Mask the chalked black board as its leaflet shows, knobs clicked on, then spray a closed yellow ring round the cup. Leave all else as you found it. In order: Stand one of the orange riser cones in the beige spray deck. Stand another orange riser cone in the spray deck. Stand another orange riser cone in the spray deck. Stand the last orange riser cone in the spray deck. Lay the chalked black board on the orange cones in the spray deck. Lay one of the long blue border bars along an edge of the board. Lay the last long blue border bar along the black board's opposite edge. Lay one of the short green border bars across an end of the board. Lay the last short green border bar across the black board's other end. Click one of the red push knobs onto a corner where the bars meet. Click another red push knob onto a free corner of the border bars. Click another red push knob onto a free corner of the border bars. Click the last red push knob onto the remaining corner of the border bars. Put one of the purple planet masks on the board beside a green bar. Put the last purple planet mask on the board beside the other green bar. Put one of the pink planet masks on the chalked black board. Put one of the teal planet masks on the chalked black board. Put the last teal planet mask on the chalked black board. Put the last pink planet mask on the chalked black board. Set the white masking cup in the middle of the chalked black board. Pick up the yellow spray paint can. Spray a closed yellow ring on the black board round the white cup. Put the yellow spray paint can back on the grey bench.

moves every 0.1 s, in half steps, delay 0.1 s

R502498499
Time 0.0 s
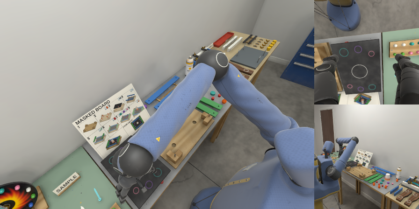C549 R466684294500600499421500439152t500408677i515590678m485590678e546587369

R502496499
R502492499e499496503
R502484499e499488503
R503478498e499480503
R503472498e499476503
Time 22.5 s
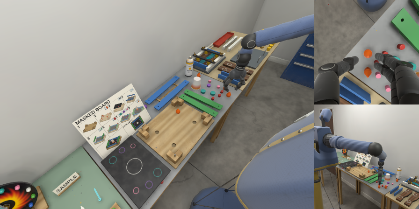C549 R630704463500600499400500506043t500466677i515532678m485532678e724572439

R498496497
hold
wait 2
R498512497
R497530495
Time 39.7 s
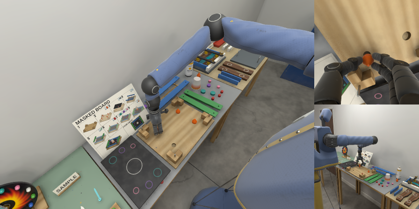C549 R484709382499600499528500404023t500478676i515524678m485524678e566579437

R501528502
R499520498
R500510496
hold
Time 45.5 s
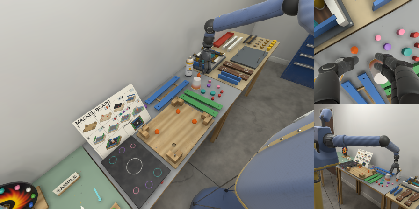C549 R585698519499600498528498404043t500466677i515532678m485532678e665565461

R485524542
R490514522
R494504506
hold
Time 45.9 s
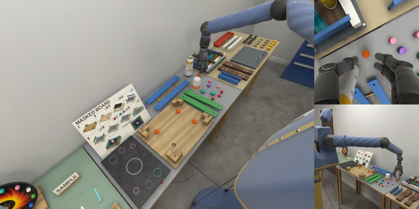C549 R583704530499600498529499404043t500466677i515532678m485532678e655570462

hold
hold
hold
R496496498
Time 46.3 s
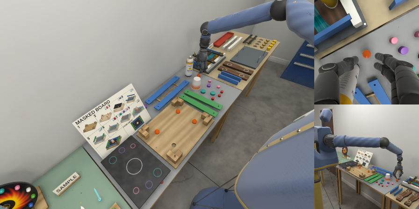C549 R582704530499600499528500404043t500466677i515532678m485532678e655570462

hold
hold
hold
R501512497
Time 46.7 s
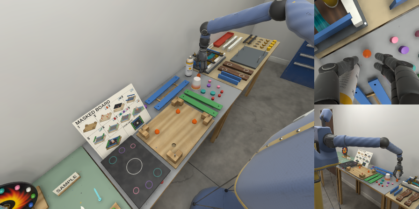C549 R582704530499600499528500404043t500466677i515532678m485532678e655570462

R501530497
R498544497e472530503
R498548497502500499500
R498542497
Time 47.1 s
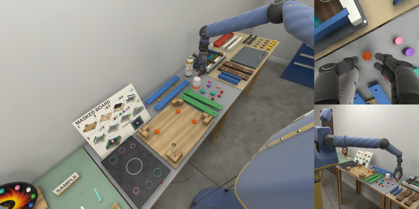C549 R582712530499600499528499404043t500466677i515532678m485532678e652574462

R500530496
R501512497
hold
hold
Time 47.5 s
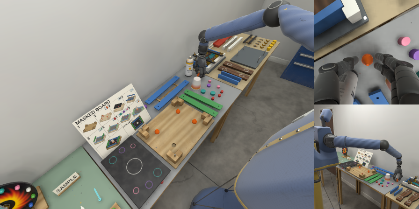C549 R582718530499600500528500404043t500466677i515532678m485532678e650578462

R500496496
Rt500505500i500496500m500496500
Rt500506500i500495500m500495500
Ri500495500m500495500
Rt500506500i500495500m500495500
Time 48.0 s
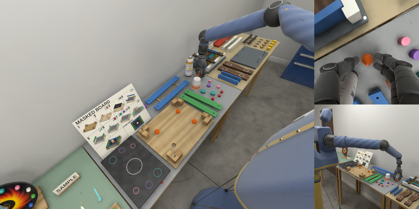C549 R582718530499600500528500404037t500470677i515529678m485530678e650578462

Rt500506500i500495500m500495500
Rt500506500i500495500m500495500
Rt500502500i500499500m500495500
Rt500503499i500498499m500498499
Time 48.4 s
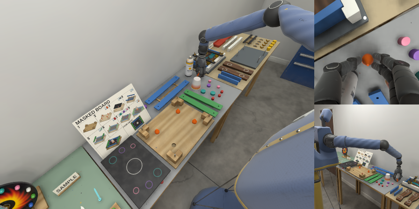C549 R582718530499600500528500404026t500476677i515525678m485525678e650578462

Rt500509497i500494498m500495498
Rt500514495i500490497m500491497
R501494497t500511496i500492498m500493498
R500476493i500491497m500492497
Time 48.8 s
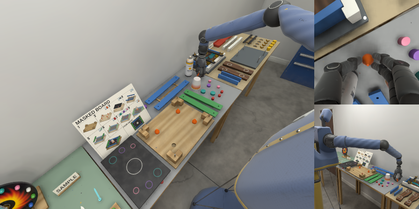C549 R582718530499600500528500404024t500477677i515524678m485524678e650578462

R504456484
R511450456
R516454425i500492498m500492498
R520460406t500511496i500491498
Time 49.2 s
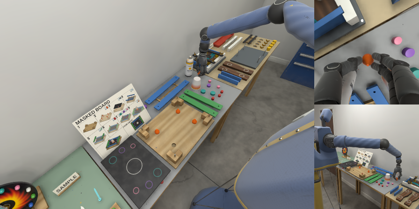C549 R583711526499600500528500404024t500477677i515524678m485523677e657573462

R522462398t500513495i500490497m500491497e567478490
R522462393t500514495i500489497m500489497e561478489
R520462394t500515494i500488496e560484487
R519464393e557486486
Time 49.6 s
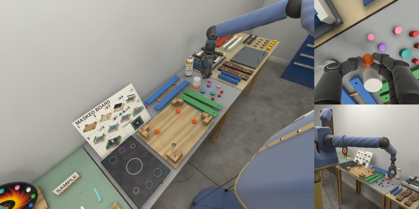C549 R587703505499600501528501404023t500478676i515524678m485523678e673567460

R521466392497502499500e548490487
R514466391497506499500e542488489
R507470388497508499500
R495476386497512499500
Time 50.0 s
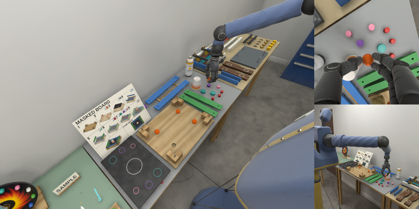C549 R591696482499600501527501404023t500478676i515524678m485523678e686563457

R482480389497516499500
R472486391497522499500
R461492393497528499500e464504510
R451498396497532499500e448500515
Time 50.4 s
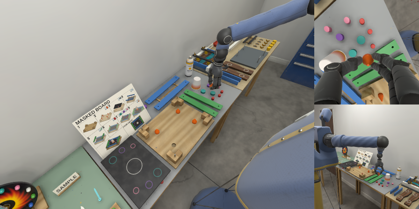C549 R589692458499600501515501401023t500478676i515524678m485523678e687563456

R444500400498534501500e439506516
R438504404498536501500e426512517
R435510408497536499500e414518517
R433508412498538501500e412520513
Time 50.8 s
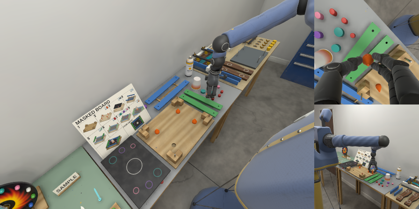C549 R577693437499600500489500401023t500478676i515524678m485523678e672564460

R435508411498538501500e410522510
R435508411498538501500e406518507
R433506412498538501500
R434510409500538500500
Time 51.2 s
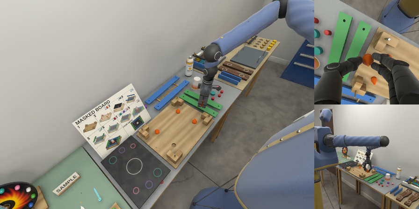C549 R563695419499600500461500408023t500478676i515524678m485523678e650567462

R435510411501538502500
R434508409499538503500e399524491
R435508411498538501500e396518486
R436506413498538501500
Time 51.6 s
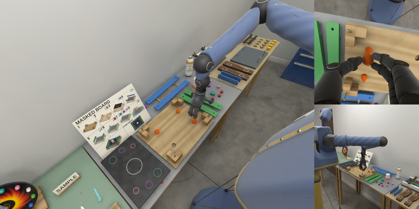C549 R548697400499600500437500423023t500478676i515524678m485523678e626572461

R433506412498538501500
R434510414498538501500e383486465
R435512415498536501500e382482459
R432512418501536502500
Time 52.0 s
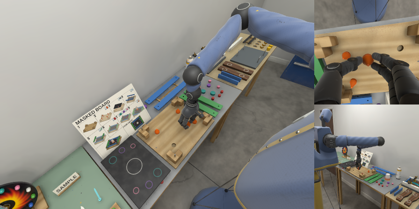C549 R534700381499600499417499444023t500478676i515524678m485523678e600574454

R430516416498538501500
R431516425498534501500
R438518437500528500500e424528455
R453514449501522502500e443520464
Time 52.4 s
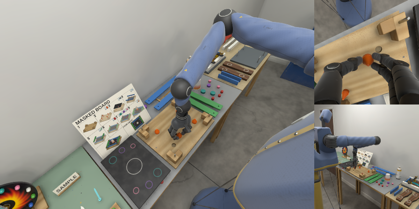C549 R519703364499600499405499468023t500478676i515524678m485523678e578579444

R467508464499516503500e460496473
R483506480
hold
R501498497
